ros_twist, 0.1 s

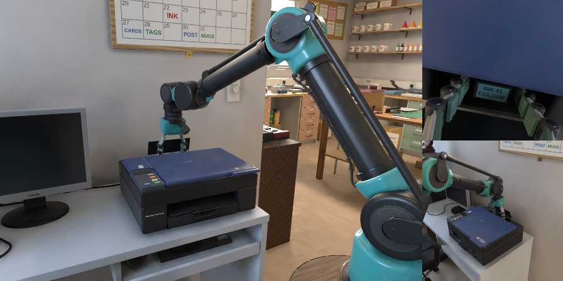R 956 137 115, 14 -1 -99, 5 100 0, 72. Camera -56 562 477, 83 -49 -26, -50 -86 2

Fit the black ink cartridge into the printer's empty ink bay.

twist: {linear: {x: 0.000, y: -0.001, z: 0.024}, angular: {x: 0.00, y: 0.00, z: 0.00}}
gripper: {position: 0.072}
